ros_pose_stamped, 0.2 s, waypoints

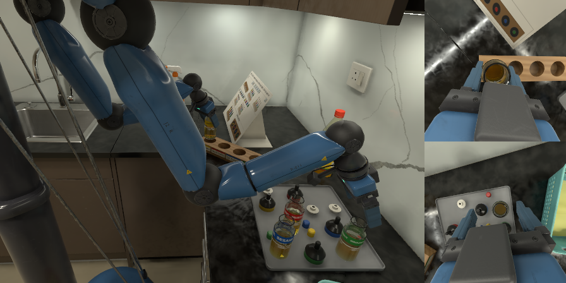R 494 -577 174, 37 -32 -87, -67 -74 -2, 91. L 614 91 135, 50 -1 -87, -2 -100 0, 53. Base. Camera -138 -650 616, 63 61 -48, 71 -70 5
right_pose: {position: {x: 0.4936, y: -0.5768, z: 0.1743}, orientation: {x: 0.903, y: -0.350, z: 0.236, w: 0.083}}
right_gripper: {position: 0.0910}
left_pose: {position: {x: 0.6144, y: 0.0913, z: 0.1351}, orientation: {x: 0.966, y: -0.008, z: 0.258, w: 0.002}}
left_gripper: {position: 0.0534}
base: {forward: 0.0000, left: 0.0000, turn_left: 0.000}

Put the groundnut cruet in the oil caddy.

right_pose: {position: {x: 0.4903, y: -0.5869, z: 0.1652}, orientation: {x: 0.902, y: -0.350, z: 0.238, w: 0.087}}
left_pose: {position: {x: 0.6136, y: 0.0916, z: 0.1360}, orientation: {x: 0.966, y: 0.000, z: 0.259, w: 0.000}}
left_gripper: {position: 0.0475}
base: {forward: -0.0003, left: -0.0001, turn_left: -0.001}
